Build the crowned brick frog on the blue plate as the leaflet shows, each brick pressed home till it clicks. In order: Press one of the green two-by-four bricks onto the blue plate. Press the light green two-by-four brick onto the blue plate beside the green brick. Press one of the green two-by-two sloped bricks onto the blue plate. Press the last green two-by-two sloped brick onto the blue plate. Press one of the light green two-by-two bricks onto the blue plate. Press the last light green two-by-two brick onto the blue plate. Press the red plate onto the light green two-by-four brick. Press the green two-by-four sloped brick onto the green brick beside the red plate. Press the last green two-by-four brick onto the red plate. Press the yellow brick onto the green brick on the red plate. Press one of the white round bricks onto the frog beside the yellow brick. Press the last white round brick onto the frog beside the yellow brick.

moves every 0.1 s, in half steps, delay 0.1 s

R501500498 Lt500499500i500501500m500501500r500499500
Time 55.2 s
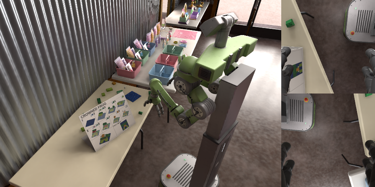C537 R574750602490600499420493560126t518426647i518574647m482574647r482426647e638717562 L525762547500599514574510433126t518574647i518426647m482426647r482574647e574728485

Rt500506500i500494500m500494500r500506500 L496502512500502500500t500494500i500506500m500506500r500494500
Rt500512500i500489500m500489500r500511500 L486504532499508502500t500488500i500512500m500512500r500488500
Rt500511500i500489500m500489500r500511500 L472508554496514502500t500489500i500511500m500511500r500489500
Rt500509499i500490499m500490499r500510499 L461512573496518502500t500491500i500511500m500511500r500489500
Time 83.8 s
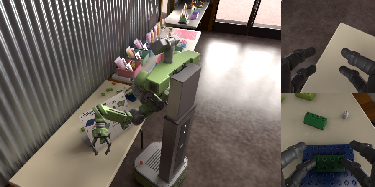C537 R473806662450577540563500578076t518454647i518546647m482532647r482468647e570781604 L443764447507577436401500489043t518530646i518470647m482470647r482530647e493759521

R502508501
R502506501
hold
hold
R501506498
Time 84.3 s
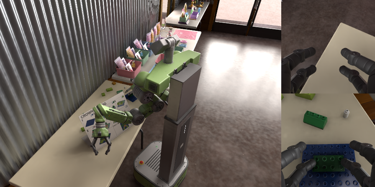C537 R473807662450577540563500578076t518454647i518546647m482532647r482468647e570781604 L443764447507577436401500489043t518530646i518470647m482470647r482530647e493759521

R501512498
R503520500
R502528501
R502536501
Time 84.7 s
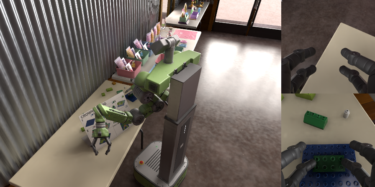C537 R473808662450576540563500578076t518454647i518546647m482533646r482469646e570781604 L443764447507577436401500489043t518530646i518470647m482470647r482530647e493759521

R503544500
R504544501
hold
R503528502
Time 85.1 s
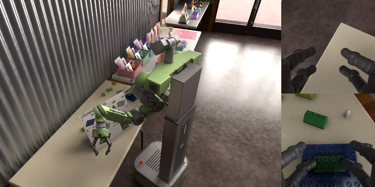C537 R473809662449576541563500578076t518454647i518546647m482533646r482469646e570782604 L443764446507577436401500489043t518530646i518470647m482470647r482530647e493759521

R504516501
R504506501
R504500501
R503498500
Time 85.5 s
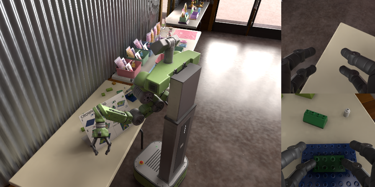C537 R473809662450577540563500578076t518454647i518546647m482532646r482468646e570781604 L443764447507577436401500489043t518530646i518470647m482470647r482530647e493759521

hold
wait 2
Rm500515500r500485500
Rm500517501r500483501
R502500501
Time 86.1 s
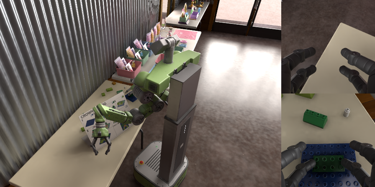C537 R473808662450577540563500578076t518454647i518546647m482532646r482468646e570781604 L443764447507577436401500489043t518530646i518470647m482470647r482530647e493759521

Rm500510499r500490499
Rm500501499r500499499
Rm500498499r500502499
Rm500497500
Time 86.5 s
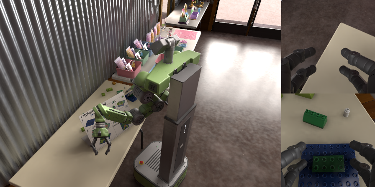C537 R473809662450577540563500578076t518454647i518546647m482547646r482453646e570781604 L443764447507577436401500489043t518530646i518470647m482470647r482530647e493759521

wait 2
R490480503500504500500
R474464508500506500500
R447466518500510500500
R423478527500514500500
